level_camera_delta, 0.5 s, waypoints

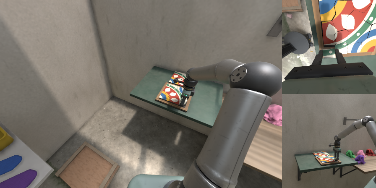R 298 601 549, 0 100 1, 46 -1 89, 41. Camera 665, 0 70 72, 100 0 0

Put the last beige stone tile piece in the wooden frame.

R501511500499500500496
